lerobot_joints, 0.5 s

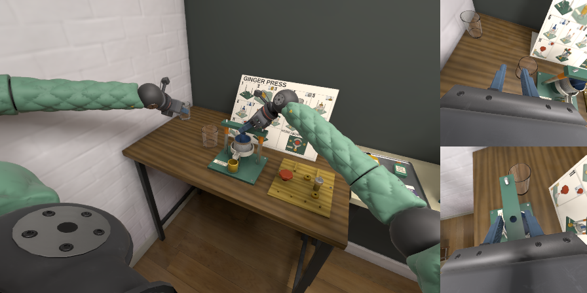R joints 70 -10 -67 65 -94 66 -37, 763 480 178, -15 70 -70, 98 21 0, 46. L joints 55 105 -65 118 -129 35 54, 641 731 221, 78 18 -60, 23 -97 0, 31. Torso joints 724. Base. Head 41 35. Camera 128 68 613, 62 53 -58, 65 -76 0
{"right_j1.pos": 70.2, "right_j2.pos": -10.2, "right_j3.pos": -66.5, "right_j4.pos": 65.4, "right_j5.pos": -93.8, "right_j6.pos": 66.2, "right_j7.pos": -36.9, "right_grip.pos": 41, "left_j1.pos": 54.6, "left_j2.pos": 105.2, "left_j3.pos": -65.5, "left_j4.pos": 118.4, "left_j5.pos": -129.1, "left_j6.pos": 34.6, "left_j7.pos": 54.0, "left_grip.pos": 29, "t1.pos": 724.4, "forward.pos": 0.0, "left.pos": 0.0, "turn_left.pos": 0.0, "pan.pos": 40.7, "tilt.pos": 35.0}

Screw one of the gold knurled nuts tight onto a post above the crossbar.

{"right_j1.pos": 70.9, "right_j2.pos": -10.2, "right_j3.pos": -66.2, "right_j4.pos": 65.6, "right_j5.pos": -93.5, "right_j6.pos": 66.8, "right_j7.pos": -36.3, "right_grip.pos": 42, "left_j1.pos": 54.6, "left_j2.pos": 105.3, "left_j3.pos": -65.4, "left_j4.pos": 118.4, "left_j5.pos": -129.1, "left_j6.pos": 34.6, "left_j7.pos": 54.0, "left_grip.pos": 29, "t1.pos": 724.4, "forward.pos": -0.1, "left.pos": 0.0, "turn_left.pos": 0.0, "pan.pos": 40.7, "tilt.pos": 35.0}
